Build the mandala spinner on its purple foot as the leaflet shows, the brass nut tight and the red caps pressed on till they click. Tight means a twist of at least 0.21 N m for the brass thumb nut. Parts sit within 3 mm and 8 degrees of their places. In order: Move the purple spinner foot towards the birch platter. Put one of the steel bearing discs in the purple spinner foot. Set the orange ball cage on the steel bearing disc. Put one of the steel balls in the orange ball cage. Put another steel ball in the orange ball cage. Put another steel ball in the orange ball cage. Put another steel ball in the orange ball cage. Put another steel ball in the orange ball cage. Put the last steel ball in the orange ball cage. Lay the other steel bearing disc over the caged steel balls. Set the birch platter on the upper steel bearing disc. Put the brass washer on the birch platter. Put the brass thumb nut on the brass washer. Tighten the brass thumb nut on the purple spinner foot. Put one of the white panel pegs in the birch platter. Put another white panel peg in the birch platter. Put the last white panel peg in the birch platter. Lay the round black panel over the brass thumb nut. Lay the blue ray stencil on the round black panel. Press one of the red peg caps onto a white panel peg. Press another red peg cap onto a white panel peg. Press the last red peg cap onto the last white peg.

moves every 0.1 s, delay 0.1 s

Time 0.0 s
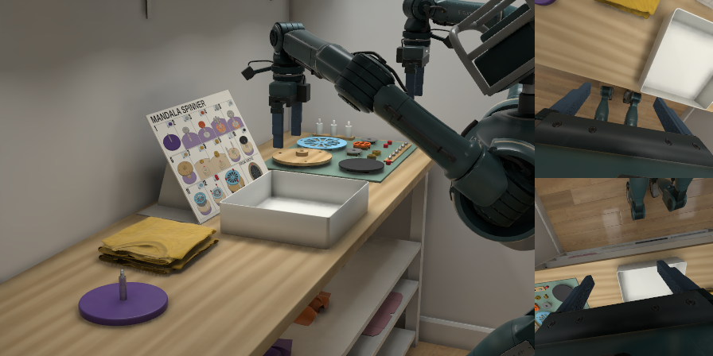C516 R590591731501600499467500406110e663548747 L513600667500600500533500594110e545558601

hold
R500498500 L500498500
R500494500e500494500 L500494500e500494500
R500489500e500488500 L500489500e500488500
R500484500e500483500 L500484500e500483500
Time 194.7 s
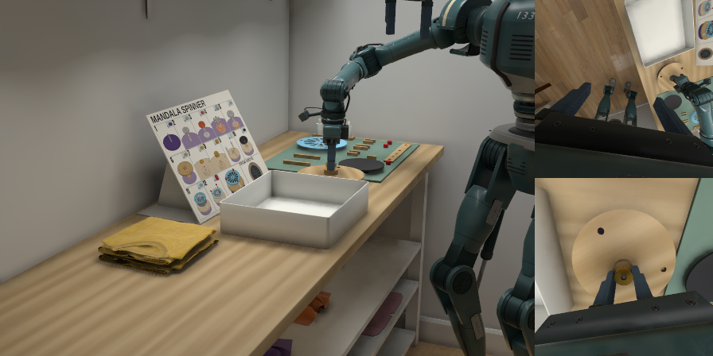C516 R549653801499600500521500598029e577586870 L584551727500600500447500585110e656509710

R500501501500554501500
R501501501500555501500
R501501501500555500500
R500501501500551500500
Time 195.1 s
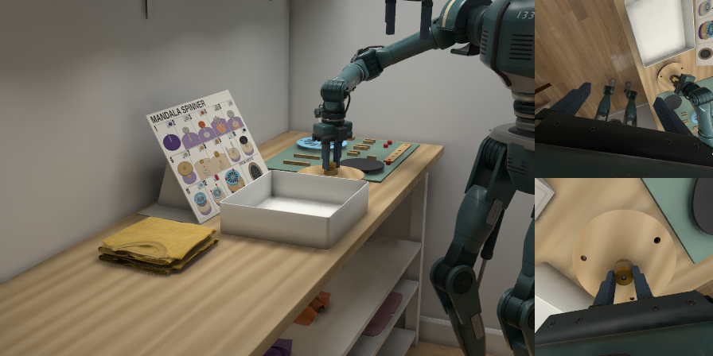C516 R548653801499600500584501555030e578588870 L584551727500600500447500585110e656509710

R501501501500542500500
R501501500500529500500
R501501500500515500500
hold
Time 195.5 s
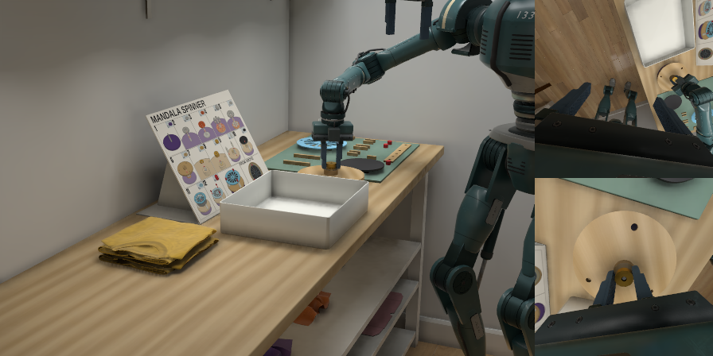C516 R548653802499600501600501508029e579591870 L584551727500600500447500585110e656509710

hold
R501500500500501500511
hold
hold
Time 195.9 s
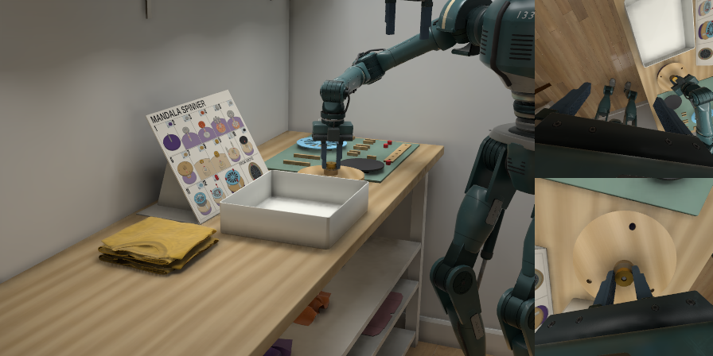C516 R549653802500600501600500504033e579591870 L584551727500600500447500585110e656509710

hold
R499500499
hold
hold
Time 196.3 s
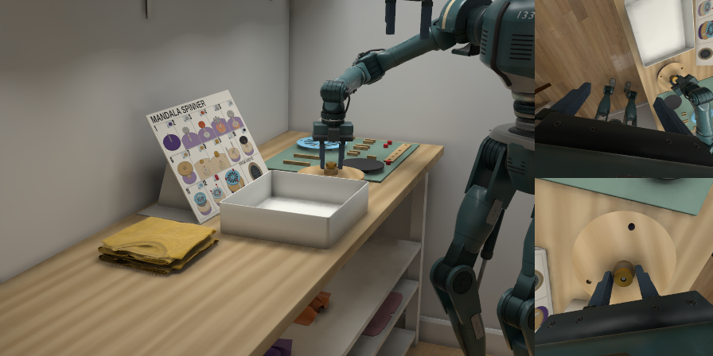C516 R549653802499600501600501503040e579591870 L584551727500600500447500585110e656509710

hold
R500489502500499500503
R501478506500498500500
R504477521501495501500
R507484538502492501500
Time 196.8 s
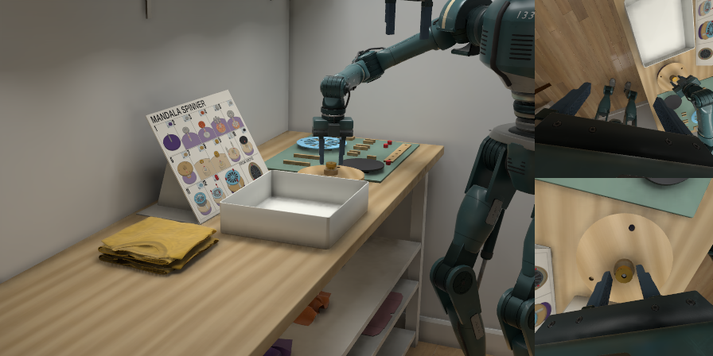C516 R549648803499600501600501505043e579589871 L584551727500600500447500585110e656509710

R509490550502491501500
R509494554502491501500
R510497556503490501500
R510499556503490501500
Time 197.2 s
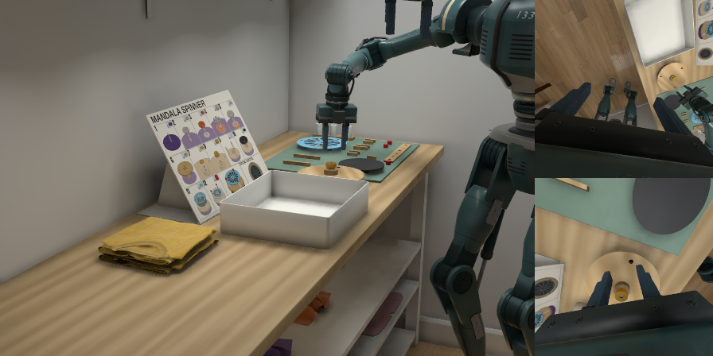C516 R552643822497600503599503517043e584581888 L584551727500600500447500585110e656509710

R510500556503490501500
R509500556503490501500
R509500556503490501500
R509500556503490501500
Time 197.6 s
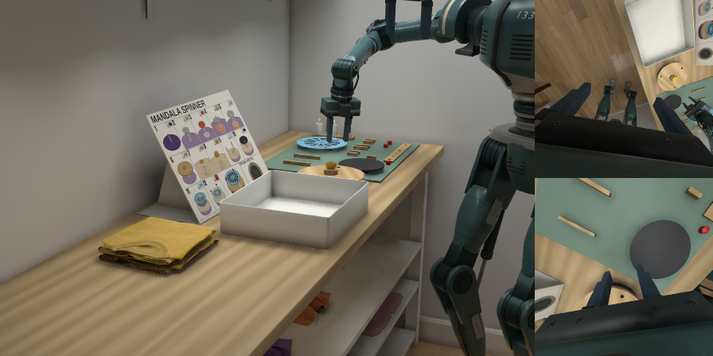C516 R556643846494600507595503532043e594567905 L584551727500600500447500585110e656509710

R510501556503490501500
R510501556503490501500
R509500556503490501500e524462510
R509500555503490501500e523466507
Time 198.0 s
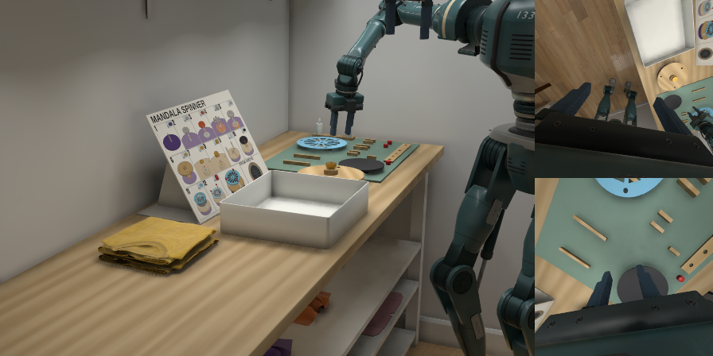C516 R561643869491599510589504546043e605548914 L584551727500600500447500585110e656509710

R509500555503490501500e521469504
R510501557503490501500
R510501556503491501500
R510501556503490501500
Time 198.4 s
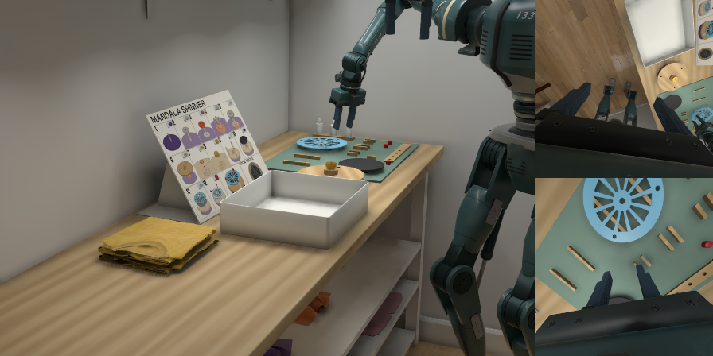C516 R564644893488599512581503558043e614534916 L584551727500600500447500585110e656509710

R510500555502490501500
R510500555503490501500
R510501555503490501500
R510502554502490501500
